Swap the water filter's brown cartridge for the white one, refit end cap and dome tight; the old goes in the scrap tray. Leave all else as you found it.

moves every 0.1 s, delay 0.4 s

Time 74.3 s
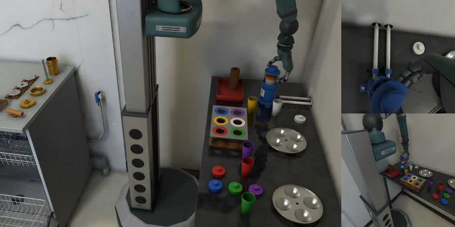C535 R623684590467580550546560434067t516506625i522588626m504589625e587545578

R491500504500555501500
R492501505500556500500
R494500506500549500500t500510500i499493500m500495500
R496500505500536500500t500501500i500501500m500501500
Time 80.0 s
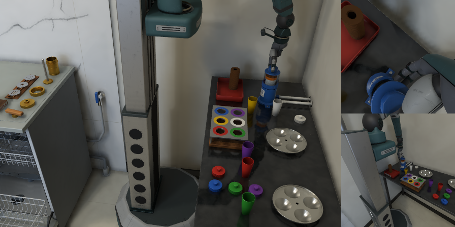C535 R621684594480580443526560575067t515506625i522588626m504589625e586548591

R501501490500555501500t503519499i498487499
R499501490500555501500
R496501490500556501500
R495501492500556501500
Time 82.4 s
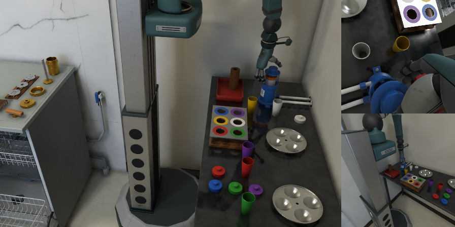C535 R619685590555580526428560466089t516495625i521599625m504598625e584541586

R507500496500447500500
R508500497500445500500
R508500499500445500500
R508500501500445500500
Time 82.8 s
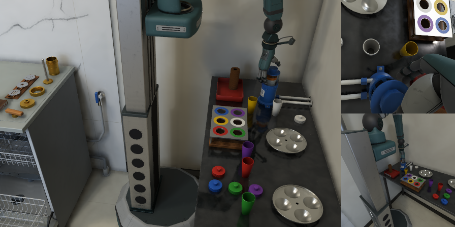C535 R620685590544580541442560446087t515495625i521598625m504598625e585542583

R508500503500444500500
R507500505500445500500
R506500506500445500500
R505500507500445499500
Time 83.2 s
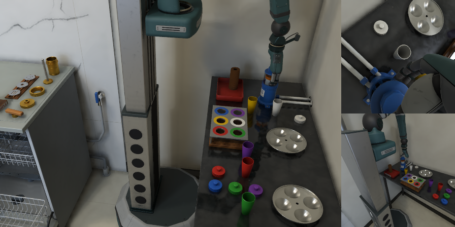C535 R621685590501580560499560420087t515495625i521598625m504598625e586543579

R503500508500444499500
R500500508500444500500
R499500508500445500500
R498500508500445500500
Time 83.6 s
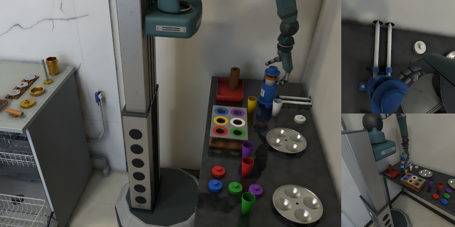C535 R623685591456580541558560446087t515495625i521598625m504598625e588547579

R496500508500445500500
R495500507500445500500
R493500505500445500500
R492499504500445500500
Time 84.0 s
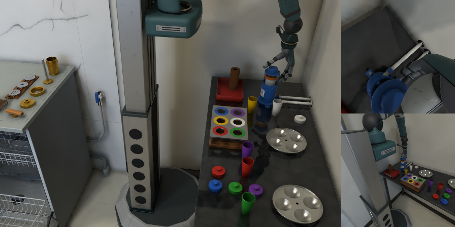C535 R623685593440580494580560508087t515495625i521598625m504598625e588549583

R492499502500445500500
R492500500500445500500
R491500498500445501500
R492500497500445501500
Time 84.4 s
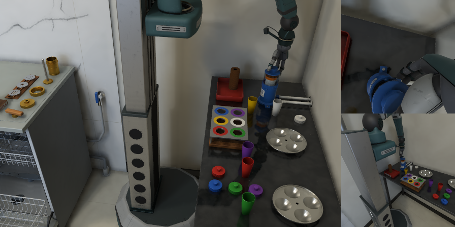C535 R621685594464580452548560564087t515495625i521598625m504598625e587549589

R493500495500445500500
R494500494500445500500
R495500494500452500500t500510500i500488500m500488500
R497500495500463500500
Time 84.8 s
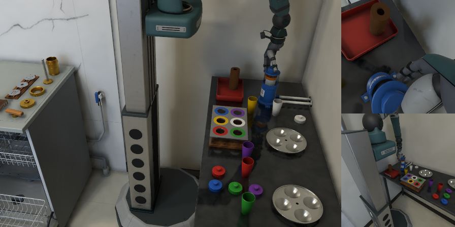C535 R620685594512580441484560578087t515495625i521598625m504598625e585546593

R499500497500477500500t500509499i500488500m500488500
Rt499504500i499500500m501500500
Ri500496500m500498499
R501499500500500500500t499511500i500491500m500496499
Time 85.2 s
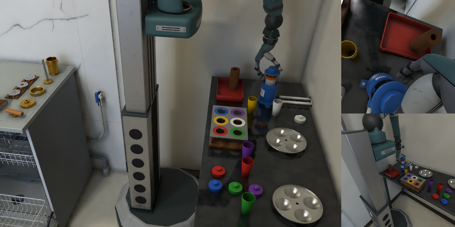C535 R618685593550580467433560544084t516497625i521596625m504596625e584543592

Rt499518500i500486500m500493499
hold
R501500501500508500500t500524498i499482499m501490499
R502500503500522500500t500526498i499481499m501489499
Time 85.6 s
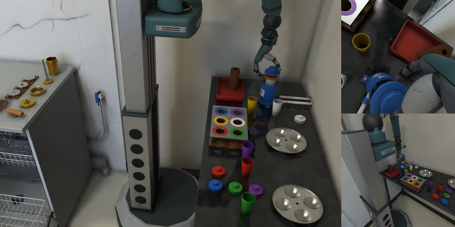C535 R618685592556580478426560529069t516504625i521588625m504588625e584543591

R503500505500536499500t501529497i499478498m500486499
R505501506500548499500
R507501506500554499500
R508501504500556499500
R509501502500556499500
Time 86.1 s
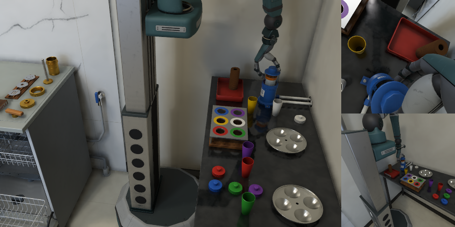C535 R618685592551580469430560540066t515506625i522587626m504588625e584543592

R509501500500557499500
R509501497500557499500
R508501495500557500500
R507501494500557500500
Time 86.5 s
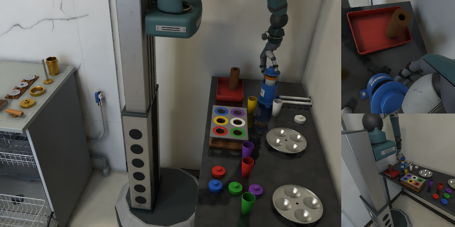C535 R619685594515580442478560577066t515506625i522586626m504588625e585546593

R505501492500557501500
R504501491500556501500
R502501490500556501500
R500501489500557501500
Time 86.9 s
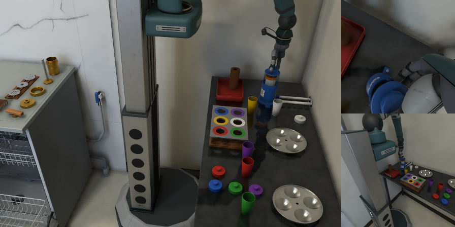C535 R622685594467580450544560567066t516506625i522586626m504588625e587549589

R498501490500556502500
R495501490500556502500
R493501491500557501500
R492501493500557501500
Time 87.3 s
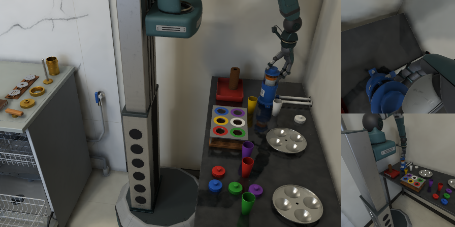C535 R623685593441581492580559510065t516506625i522586626m504588625e588549584

R491501494500556502500
R490501496500552502500
R491501498500545502500
R492501500500538502500
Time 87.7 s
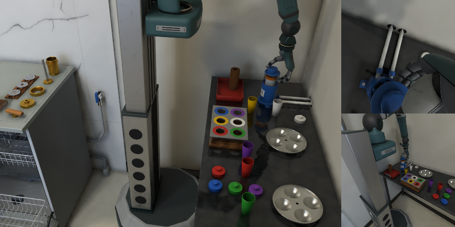C535 R623685591457581540561559447065t516506625i522586626m504588625e588547579

R492501501500531501500
R493501501500525501500t504529496m500485498
R493501502500521502500t508529496
R493501502500515502500t513529497
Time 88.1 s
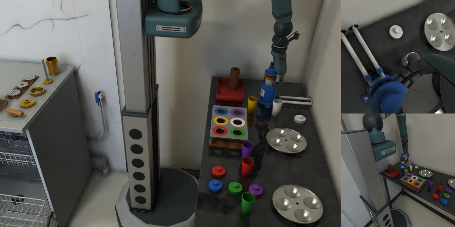C535 R622685589497580560507560420066t514506625i522586626m504588625e586544578

Rt517529497i495481497m496482498
Rt519529497i494481497
Rt521529497
hold
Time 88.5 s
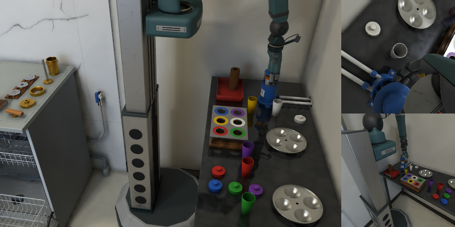C535 R622685589520579557476561424065t506507624i525585626m508591625e586543579

Rt511515500i497490499m498491500
R495499502t499500500i500499500m501500500
Rt499498500i500502500m501502500
R496499501t499496500i499504500m501504500
